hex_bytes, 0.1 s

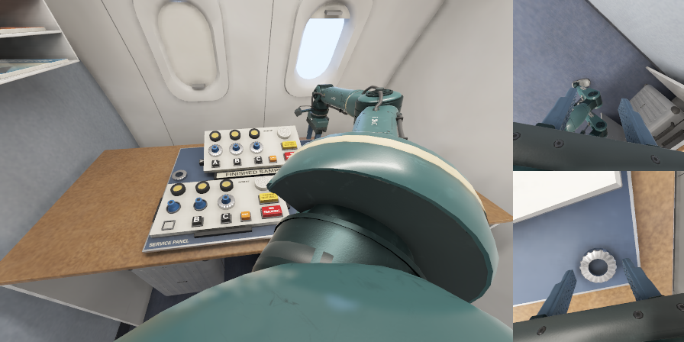R 254 420 677, 0 100 0, -12 0 99, 66. L -417 279 -334, 0 100 0, -54 0 84, 60. Base. Head -57 42. Camera 476, 0 67 75, 100 0 0

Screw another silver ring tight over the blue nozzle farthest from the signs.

7FF80183880080080065480080080080080080074F800800800800800
